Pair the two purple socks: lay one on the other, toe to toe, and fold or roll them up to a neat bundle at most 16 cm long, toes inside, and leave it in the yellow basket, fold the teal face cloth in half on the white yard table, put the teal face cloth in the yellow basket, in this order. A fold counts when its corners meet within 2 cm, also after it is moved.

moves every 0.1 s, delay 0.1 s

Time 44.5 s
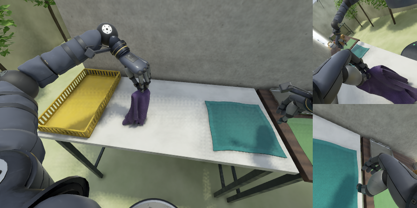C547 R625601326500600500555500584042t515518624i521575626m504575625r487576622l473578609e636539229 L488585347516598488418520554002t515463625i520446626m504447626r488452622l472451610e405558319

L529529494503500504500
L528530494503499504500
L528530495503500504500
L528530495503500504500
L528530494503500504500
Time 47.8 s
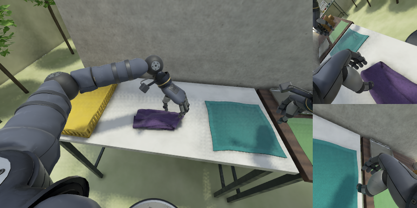C547 R625601326500600500555500584042t515518624i521575626m504575625r487576622l473578609e636539229 L518611340500600500409500542050t515486625i521420625m504420625r487420622l472418609e421565327

L472513501500483500500e466495485
L475516500500486500500e472500485
L480515500500492500500e480502488
L487512500500496500500
hold
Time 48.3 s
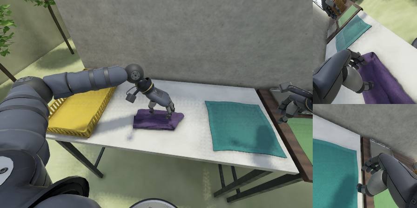C547 R625601326500600500555500584042t515518624i521575626m504575625r487576622l473578609e636539229 L506617340500600500402500520050t515486625i521420625m504420625r487420622l472418609e409565321

hold
hold
L501505502500497500500
L502510504500493500500
L502512503500492500500
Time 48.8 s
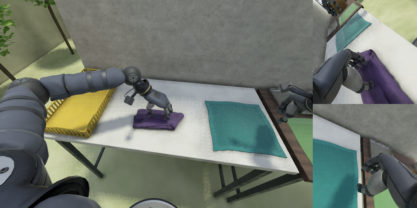C547 R625601326500600500555500584042t515518624i521575626m504575625r487576622l473578609e636539229 L505619341500600500401500517050t515486625i521420625m504420625r487420622l472418609e407565320

L501510502500493500500
L500509501
L500508500
hold
hold
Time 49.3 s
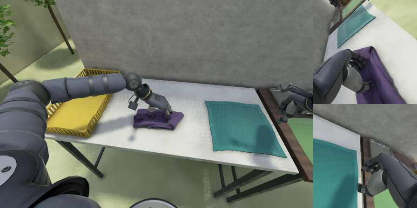C547 R625601326500600500555500584042t515518624i521575626m504575625r487576622l473578609e636539229 L505624342500600500400500507050t515486625i521421625m504421625r487420622l472418609e408567319

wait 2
Lt500493499i500505500m500504500r500505500l500504500
Lt500493500
Li500505500m500505500r500505500l500504500
Lt500496500i500505500m500504500r500505500l500504500
L499503500500500501500t500496500m500504500r500505500l500504500
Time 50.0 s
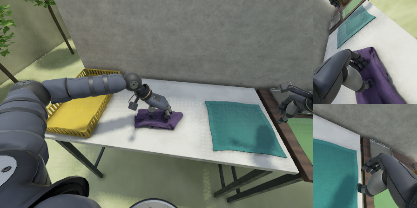C547 R625601326500600500555500584042t515518624i521575626m504575625r487576622l473578609e636539229 L505624342500600500400500507041t515481624i521425625m504425625r487425622l472422609e407567319

Lt500496500i500505500m500504500r500505500l500504500
Lt500496500i500505500m500504500r500505500l500504500
Lt500495500i500505500m500504501r500505500l500505500
Lt500495500i500505500m500504501r500505500l500505500
Lt500494500i500505500m500504500r500505500l500505500
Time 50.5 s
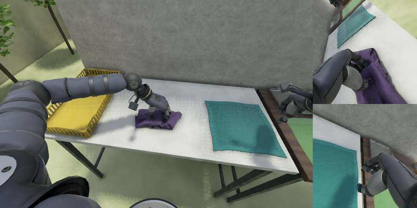C547 R625601326500600500555500584042t515518624i521575626m504575625r487576622l473578609e636539229 L505624342500600500400500507032t515478625i521430625m504430625r487432622l472429609e408567319

Lt500494500i500505500m500505500r500505500l500505500
Lt500494500i500506500m500505500r500505500l500506500
Lt500493499i500506500m500505500r500506500l500506500
Lt500493499i500506500m500505500r500506500l500506500
Lt500493500i500507500m500505500r500506500l500506500
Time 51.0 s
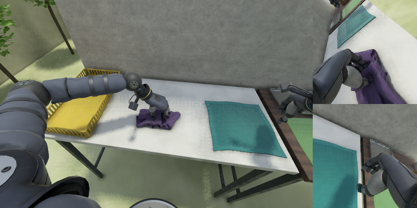C547 R625601326500600500555500584042t515518624i521575626m504575625r487576622l473578609e636539229 L505624342500600500400500507021t515472625i521437626m504436625r487440622l472437609e408567319

Lt500494500i500507500m500505500r500506500l501506500
Lt500493499i500508499m500506499r500506500l501506500
Lt500497499i500509499m500506500r500506499l500506500
Li499504499m500506500r500506499l500506500
Lm500506500
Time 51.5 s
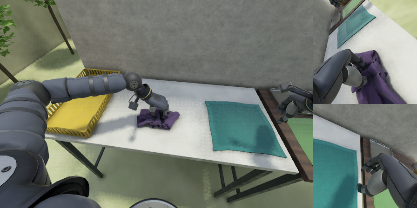C547 R625601326500600500555500584042t515518624i521575626m504575625r487576622l473578609e636539229 L505624342500600500400500507012t515470626i522442627m504443626r487449622l472446610e408567320

Lm500507499
Li500502499m500507499
Lt501482495i500510496m500504497
Lt503468488i499517493m501507495
Lt505457480i498522490m501510493
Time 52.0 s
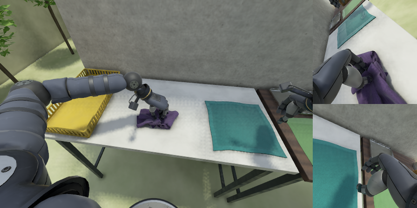C547 R625601326500600500555500584042t515518624i521575626m504575625r487576622l473578609e636539229 L505624342500600500400500507010t515472625i521445626m504447626r487453621l472451610e408567320

Lt505460481
Lm501511495
Li497522490
Lt504461481
Li497523490m501512494
L499499499
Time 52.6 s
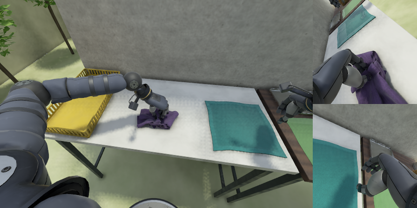C547 R625601326500600500555500584042t515518624i521575626m504575625r487576622l473578609e636539229 L505624342500600500400500507007t515468625i522446626m504447625r487452622l472451610e408567319

L499491499t504460481
L500479500i498523489
L500466500
L499457500i498524489m502513494
L496453500
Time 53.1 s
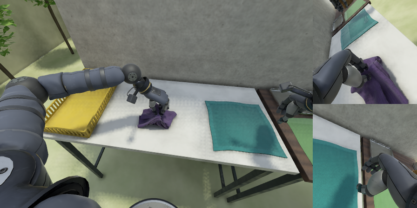C547 R625601326500600500555500584042t515518624i521575626m504575625r487576622l473578609e636539229 L505613341500600500400500507006t515467625i521445626m503447625r487452622l472451610e407564320

L489453500500501500500e492479498
L478458499
L467467498t504460481
L458478497500501500500
L453487497
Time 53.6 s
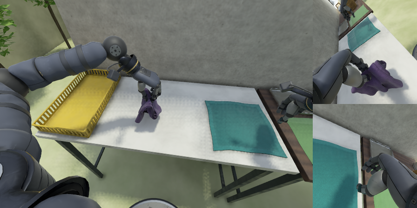C547 R625601326500600500555500584042t515518624i521575626m504575625r487576622l473578609e636539229 L494591341500600501400500508006t516467625i522446627m506447626r487452622l472451610e400555316

L450493498499501500500
L450495498499502501500
L451495498
L451496497
L450495497500501500500
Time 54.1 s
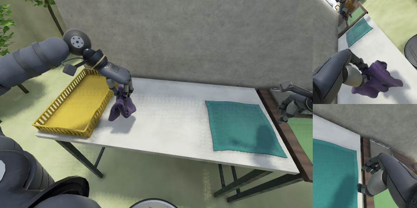C547 R625601326500600500555500584042t515518624i521575626m504575625r487576622l473578609e636539229 L467587340500600500401500511006t516467625i522446627m506447626r487452622l472451610e384551299

L450495497500502500500
L451495498
L451496498499501501500
L452496498499501501500
L457496498
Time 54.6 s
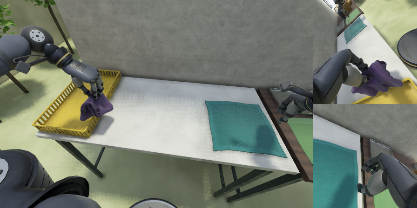C547 R625601326500600500555500584042t515518624i521575626m504575625r487576622l473578609e636539229 L440584338500600500401500513006t516467625i522446627m506447626r487452622l472451610e374547281

L468497498500501500500
L480498499
L491499500
hold
L501500500500500501500
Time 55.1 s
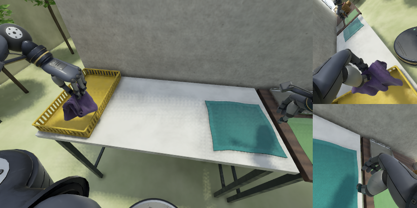C547 R625601326500600500555500584042t515518624i521575626m504575625r487576622l473578609e636539229 L427583338500600500401500514006t516467625i522446627m506447626r487452622l472451610e372545274

hold
hold
hold
hold
hold
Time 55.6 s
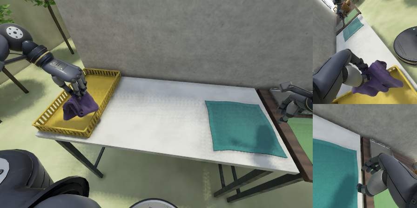C547 R625601326500600500555500584042t515518624i521575626m504575625r487576622l473578609e636539229 L427583338500600500401500514006t516467625i522446627m506447626r487452622l472451610e372545274

hold
hold
L495509500
L489520501
L484529502
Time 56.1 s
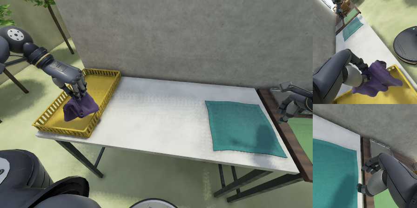C547 R625601326500600500555500584042t515518624i521575626m504575625r487576622l473578609e636539229 L426586338500600500401500514006t516467625i522446627m506447626r487452622l472451610e372545274

L481533502
L477533503
L474531503e498503496
L470527503
L466522505
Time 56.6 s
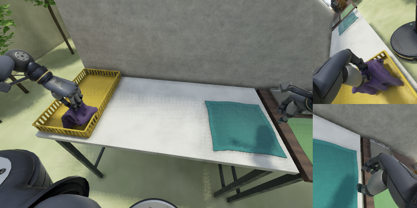C547 R625601326500600500555500584042t515518624i521575626m504575625r487576622l473578609e636539229 L414604339500600500401500514006t516467625i522446627m506447626r487452622l472451610e371545272

L464520505
L465519505
L468518504
L473516503
L479513502
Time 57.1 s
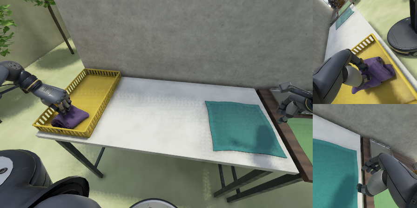C547 R625601326500600500555500584042t515518624i521575626m504575625r487576622l473578609e636539229 L395614342500600500401500514006t516467625i522446627m506447626r487452622l472451610e372546274

L486509502
L493505501
L497501500
hold
hold
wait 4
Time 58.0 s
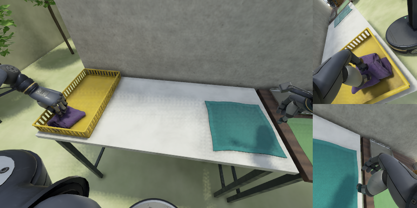C547 R625601326500600500555500584042t515518624i521575626m504575625r487576622l473578609e636539229 L390618343500600500401500514006t516467625i522445627m506446626r487452622l472451610e373547276

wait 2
Rt500499500i500502500m500501500r500502500l500501500
Rt500491500i500509500m500509500r500509500l500507500 Lt502468486i498517493m499507496r500496501l498496501
Lt500493497i500493500m498489500r499482502l496484503
L500500500t499519500i500476500m498473500r498466501l498470501
Rl500503500 Lt499527500i500471499r499468500l502473500
Lt500529499i499475498m499483499r502481498l503479497
Lt500515499i500488498m500490499r502492498l502488498
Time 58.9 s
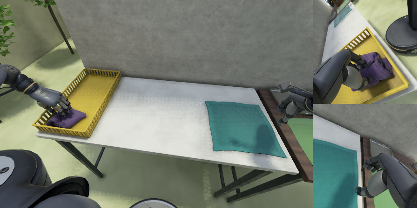C547 R625601326500600500555500584059t515510624i521584626m504584625r487584622l472585610e636539229 L390618343500600500401500514040t515480625i521426627m504424626r485422624l470424612e373547276

Lt500503499i500497499m500494499l501493498
Lt500498500
R500501500500499500500 L501491500
L503478500500499500500
R501502500500498500500 L511464499500496500500
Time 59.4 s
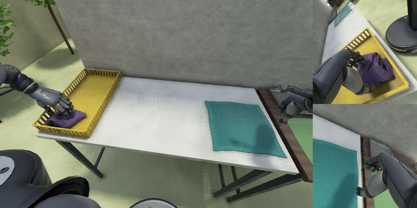C547 R625602326500600500554500584060t515509624i521584626m504584625r487584622l472587610e636539229 L390616343500600500401500514063t515492624i521414625m504415625r487414622l472412609e373547275

R502503500500498500500 L520455499500492500500
R502504501500497500500 L535463499500489500500
R502505501500497500500 L551480498500487500500
R502505502500496500500 L559494499500486500500
R502505502500495500500 L561500499500486499500
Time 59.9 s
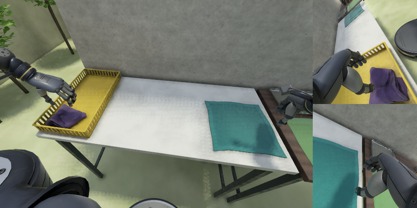C547 R626603327500600500551500586060t515509624i521584626m504584625r487584622l472587610e636540229 L405599342499600500400499498062t515492624i521414625m504414625r487414622l472412609e371544269

R502506501500495500500 L562503498500486499500
R502506501500495500500 L562504498500485499500
R502506501500495500500 L562504498500484499500e503506515
R502505501500495500500 L563504498500484499500e505509521
R502505502500495500500 L562503499501484500500
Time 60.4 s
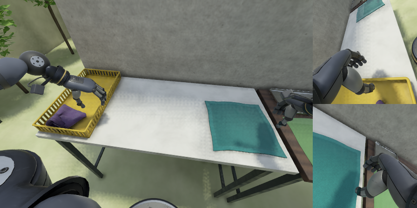C547 R627607328500600500542500591060t515509624i521584626m504584625r487584622l472587610e636541229 L439600341499600499404499471062t515492624i521414625m504414625r487414622l472412609e372545272

R502505502500495500500 L562503498500484500500
R501505501500494500500 L562503498500484499500
R502506501500494500500 L562504498500483499500
R502506501500495500500 L562503498500483499500
R502505501500495500500 L562503499501483500500
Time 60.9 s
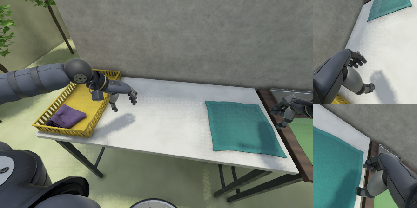C547 R628610328500600500532500595060t515509624i521584626m504584625r487584622l472587610e637543228 L476602340499600499419499441062t515492624i521414625m504414625r487414622l472412609e384555299

R502505502500495500500 L561503499501483500500e552520555
R502505502500495500500 L561503499500483500500e560518552
R501506501500495500500 L562502499500483500500e568516547
R501506501500495500500 L562503498501483499500e574514539
R502506501501495500500 L562503498501484499500
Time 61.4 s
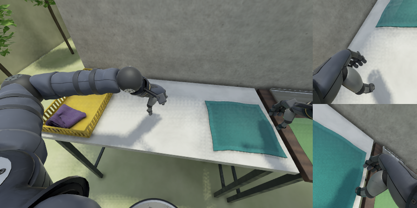C547 R629612329500600500523500597060t515509624i521584626m504584625r487584622l472587610e637544229 L506603340499600499439499421062t515492624i521414625m504414625r487414622l472412609e410563322

R502506501500495500500e500501500 L562503497500485500500
R502505501500495500500e499498503 L562502497500485500500
R501506501500495500500 L562503498501485500500
R502505501500497500500 L562503498501486500500
R501504501500498500500 L562503497501487500500e571498491
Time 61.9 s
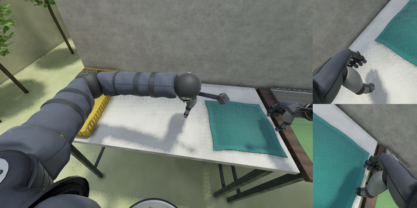C547 R629615330500600500514500599060t515509624i521584626m504584625r487584622l472587610e636543230 L540604339499600500465499406062t515492624i521414625m504414625r487414622l472412609e452567332

R501504500 L557513497500488499500e562500486
R501504500 L550524498500488499500
R500503501 L535530499500491500500
R500502501 L518528499501495500500
L506519500
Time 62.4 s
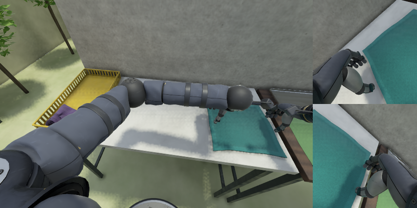C547 R630618330500600500512500599060t515509624i521584626m504584625r487584622l472587610e636545231 L568614338499600499487499401062t515492624i521414625m504414625r487414622l472412609e484570324

L501508500500500499500
R499499500
hold
hold
R500504500 L500505499
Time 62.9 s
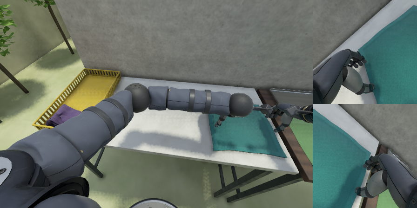C547 R630618330500600500512500599060t515509624i521584626m504584625r487584622l472587610e636545231 L570619338499600500488500401062t515492624i521414625m504414625r487414622l472412609e486573323

R499510501 L500510499
R499514501 L501513499500500499500
R500514500 L501513499
R501511500 L500511499
R500509500 L500508499
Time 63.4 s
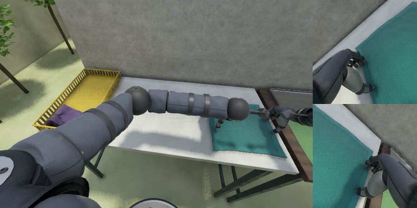C547 R630623331500600500512500599060t515509624i521584626m504584625r487584622l472587610e636547232 L570624337500600500488500401062t515492624i521414625m504414625r487414622l472412609e486576322

R500505500 L500505499
R500503500500500501500
hold
Ri501501500
Rt500503500i501499500m500499501r500498500 Lt500497501i500503501m500502501r500502500l500502500
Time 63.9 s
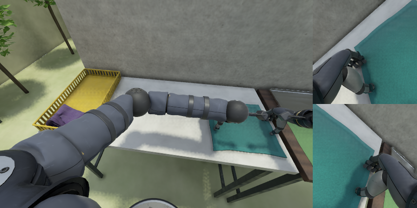C547 R630625331500600500512500599060t515509624i521584625m504584625r487584622l472587610e636548233 L570625338501600501488501401062t515492624i521414625m504414625r487414622l472412609e486577322

Rt500506500i500495500m500495500r500495500l500496500 Lt500494500i500506500m500505500r500505500l500506500
Li500505500
Rt500505500i500495500m500495500r500495500 Lt500496500i500504500m500505500r500505500l500505500
Rt500505500i500495500m500495500r500495500l500497499 Lt500496500i500505500m500505500r500505500l500506500
Ri500495500r500495500l500497500 Lt500496500r500505500l500506500
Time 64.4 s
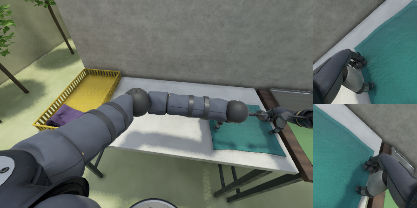C547 R630625331500600500512500599051t515513624i521579626m504579625r487579622l472582610e636548233 L570625337501600501488501401054t515488624i521418625m504419625r487420622l472419609e486577322

Rt500504500i500495500m500495500r500495500l500496500 Lt500496500i500505500m500505500r500505500l500506500
Rt500504500i500494500m500495500r500495500l500495500 Lt500496500i500505500m500504500r500505500l500506500
Rt500504500i500494500r500494500 Lt500496500i500505500m500504500r500505500l500506500
Rt500505500i500494500m500496500r500494500l500496500 Lt500495500i500505500m500504500r500505500l500505500
Rt500505500i500494500m500496500r500494500l500495500 Lt500495500i500505500m500504500r500505500l500505500
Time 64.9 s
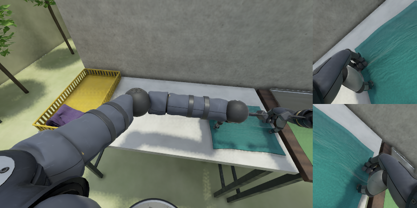C547 R630625331500600500512500599040t515517624i521571626m504572625r487570622l472576609e636548233 L570625337501600500488501401044t515484624i521424625m504425625r487428622l472429609e486577322

Rt500505500i500494500m500496501r500494500l500495500 Lt500495500i500505500m500504501r500505500l500505500
Rt500505500i500494500m500496501r500494500l500495500 Lt500495500i500505500m500504501r500506500l500505500
Rt500505500i500494500m500495500r500494500l500495500 Lt500495500i500505500m500504500r500506500l500505500
Rt500506500i500493500m500494500r500494500l500495500 Lt500495500i500505500m500505500r500506500l500505500
Rt500506500i500493500m500495500r500494500l500495500 Lt500494500i500505500m500505500r500506500l500505500
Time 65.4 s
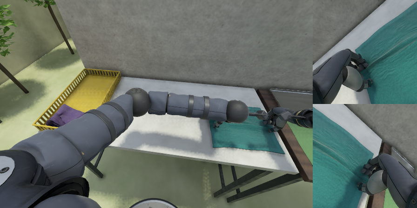C547 R630625331500600500512500599027t515523625i521563626m504566625r487561622l472568609e636548233 L570625337501600500488501401032t515479625i521431626m504431625r487436622l472437609e486577322

Rt500506500i500492499m500495500r500494500l500494500 Lt500494500i500506500m500505500r500506500l500505500
Rt500507500i500492499m500495500r500494500l500494500 Lt500494500i500506500m500505500r500506500l501505500
Rt500507500i500491499m500495500r500494500l501494500 Lt500493500i500506500m500505500r500506500l501505500
Rt500508499m500495500r500494500l501494500 Lt500492500i500507500m500505500r500506500l500505500
Rt500504499i500493499m500495500r500494499l500494500 Lt500492499i500508499m500506499r500506500l500505500
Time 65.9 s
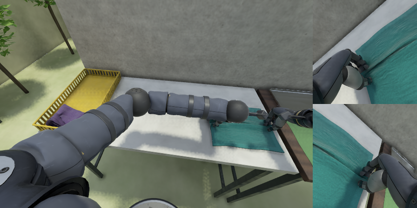C547 R630625331499600500512500599013t515528625i521555626m504558626r487552622l472559609e636548233 L570625338501600501488501401022t515474625i521436626m504437626r487446622l473444609e486577322

Ri500493498m500495500l500495500 Lt500497499i500509499m500506499r500506500l500505500
Rm500494500l500495500 Li500504499m500506500l500505500
Rm500494500l500494500 Lm500505500
Rm500494500 Lm500505500
Rt500507499i499498499m500499499 Lm500506500
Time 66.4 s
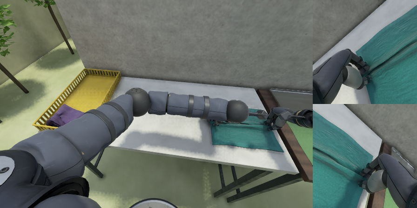C547 R630625331499600501512499599006t515529625i521550625m504551626r487547621l472551610e636548233 L570625337501600500488501401012t515471624i521442626m504445626r487452622l472451609e486576322

Rt501521494i499491497m500496497
Rt503534487i498484493m500492495 Lm500506500
Rt504539482i498480490m501490494 Lt500488497i500505498m500503498r500499500l500497500
Ri497480490m501489494 Lt502474492i500513495m500506496l500498500
Rt504537482i498479490 Lt504463484i499519492m500509494
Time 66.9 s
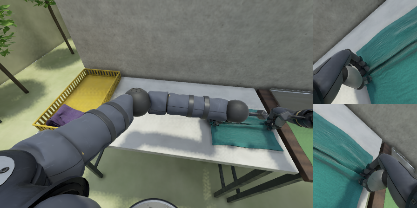C547 R630625331499600500512500599001t515534624i521549625m504550625r487547621l472549609e636548233 L570625337501600500488500401006t516467624i521445624m504448625r487452622l472450609e486576322

Lt504465483
Rt504538482i497478489m503489495 Lt504467484i499517493m501511495
Lt504468484i499518492r500501500l500501500
Lm502512495
R501501500t504539481i497479489m503489495 L500501501t502467484i492515493
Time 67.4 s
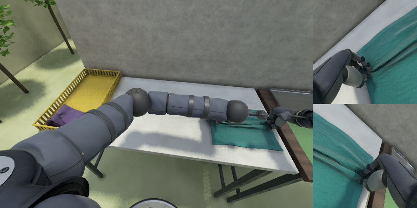C547 R630625331499600500512500599000t516534625i521549625m502548625r487547621l472549609e636548233 L570625337501600500488500401000t518463623i527448624m503449625r487452622l472450609e486577322

R501497500 L500497500m503512494
R501490500t504539481 L500491500t502466484i492516493
R500482500m501488493 L500483500m503512494e500489504
R500484499 L499484500t500467483
Lm500514493
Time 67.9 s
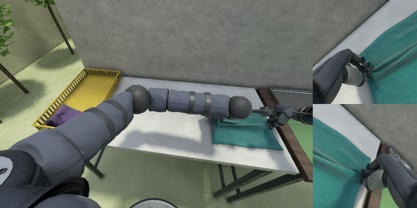C547 R630620331499600500512500599000t516535625i522550625m504549626r487547621l472549609e636546231 L570620337501600500488500401000t519461624i529448625m503450626r487452622l472451609e486574322

R499499500 Lt501466482i491518492
R500500501
Li493519491
Lt503467483i498523490
hold
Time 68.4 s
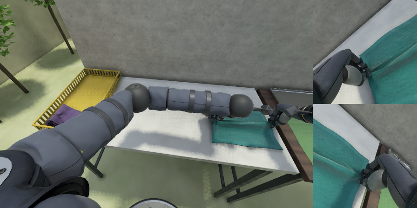C547 R630619331499600500512500599000t516535625i522550625m504549626r487547621l472549609e636546231 L570619337500600500488500401000t516459623i520446626m502452626r487453622l472451609e486573323

R500496500 L500496500500501500500
R500486499500502499500 L500486501500502501500t503467482
R498473496500503499500 L498473502500503501500
R495463491500504499500 L496462500500504500500
R491458485500505500500 L492458496500505500500
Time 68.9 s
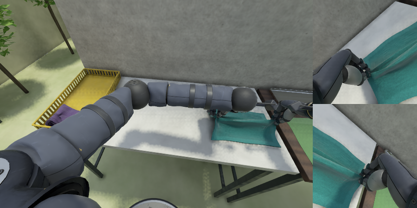C547 R629611330500600500515500599000t516535625i522550625m504549626r487547621l472549609e636544229 L570611338500600500485500401000t517460624i521446626m502452626r487453622l472451609e486570324

R485459479500506500500e502485479 L486460491500506500500e487479510
R480465472499506500500e502487476 L481465485500506500500e483479511
R474473467499506500500e502493474 L476472480500506500500e480476511
R470480464500506500500e502498474 L473479477500506500500e476472512
R468486461500506500500e501500475 L471486475500506501500e476470510
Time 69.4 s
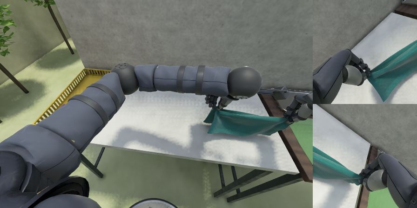C547 R617592314501600501527499596000t516535625i522550625m504549626r487547621l472549609e638538214 L559591329501600501473501404000t517459624i521446627m502452626r487453622l472451609e476556330

R471497466499506500500 L473497478499506501500e478477507
R479515480499506500500e501503494 L481516490499505501500e481496505
R491528499499504501500e500503509 L493528507499504500500t503467482
R504528521e499502524 L505527526
R513522536499501500500e498501534 L513521539
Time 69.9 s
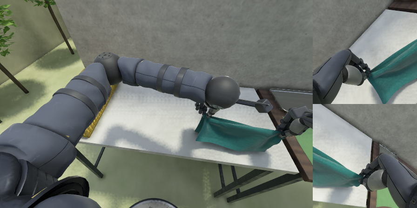C547 R609597307500600501535499594000t516535625i522549625m504549626r487547621l472549609e638539211 L551597326500600500465500406000t517459624i521446627m502452626r487453622l472451609e468552333

R516515542e496498537 L516515543e504513498
R516511543e494499538 L516511544
R516509543e493500536 L516509544
R516510543e491502537 L516511545501500500500
R516513543e489502537 L516514544
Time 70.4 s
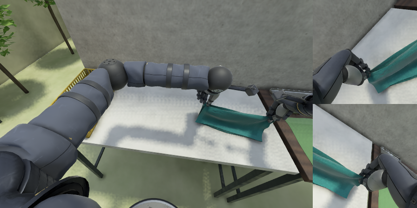C547 R618604331500600500535500594000t516535625i522549625m504549626r487547621l472549609e635539233 L561604351500600500465499406000t517459624i521446627m502452626r487453622l472451609e471557332

R516518541 L515518542
R515523539 L514522540
R514526535 L513526536
R512526529 L511526530
R509523522 L508524523
